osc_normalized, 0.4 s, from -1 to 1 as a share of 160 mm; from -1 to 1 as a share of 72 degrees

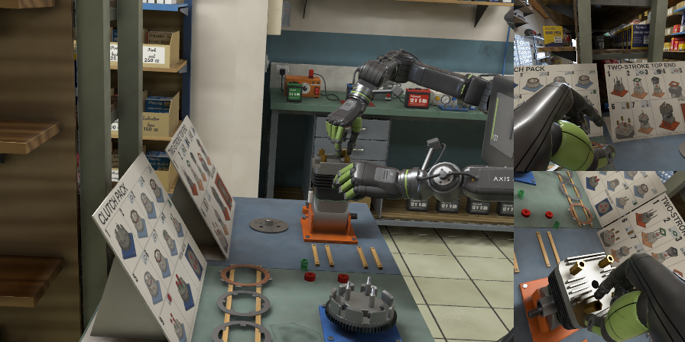R 499 -36 222, 0 -1 -100, 75 66 -1, 10, tips 14 29 125, 15 65 126, 7 43 70, -10 40 62, -22 39 56. L 539 304 217, 46 -63 -63, -86 -15 -48, 15, tips 15 -26 124, 15 -68 125, 6 -43 74, -10 -40 66, -21 -39 60. Base. Camera 733 1591 611, 0 -96 -27, -100 -1 5

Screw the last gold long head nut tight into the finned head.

[0.001, 0.006, -0.003, -0.002, 0.002, 0.506, 0.81, 0.000, 0.000, 0.000, 0.000, 0.000, 0.000, -0.004, 0.005, 0.019, 0.000, 0.000, 0.015, 0.001, 0.000, 0.019, 0.001, 0.001, -0.002, 0.000, 0.000, 0.000, 0.68, 0.000, 0.000, 0.000, 0.000, 0.000, 0.000, 0.000, 0.000, 0.000, 0.000, 0.000, 0.000, 0.000, 0.000, 0.000, 0.000, 0.000, 0.000]
